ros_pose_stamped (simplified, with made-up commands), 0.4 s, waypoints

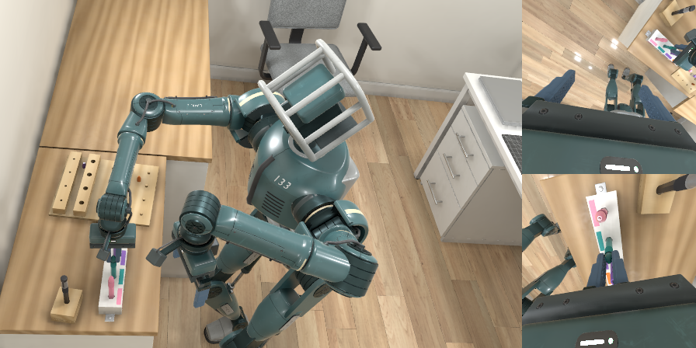R 512 -37 136, 0 0 -100, 95 -30 -1, 12. L 439 254 451, 0 0 -100, 0 -100 0, 110. Base. Camera 735 791 1428, -41 -55 -72, -89 42 19
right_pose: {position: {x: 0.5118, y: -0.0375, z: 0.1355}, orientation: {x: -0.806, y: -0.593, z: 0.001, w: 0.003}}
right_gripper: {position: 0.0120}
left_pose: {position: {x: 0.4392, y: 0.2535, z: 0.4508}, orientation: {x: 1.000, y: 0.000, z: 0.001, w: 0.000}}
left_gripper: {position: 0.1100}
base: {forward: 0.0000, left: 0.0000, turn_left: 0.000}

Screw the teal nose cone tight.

right_pose: {position: {x: 0.5118, y: -0.0374, z: 0.1345}, orientation: {x: -0.806, y: -0.592, z: -0.002, w: 0.000}}
right_gripper: {position: 0.0270}
left_pose: {position: {x: 0.4396, y: 0.2535, z: 0.4505}, orientation: {x: 1.000, y: 0.000, z: 0.000, w: 0.000}}
base: {forward: -0.0002, left: -0.0002, turn_left: 0.000}
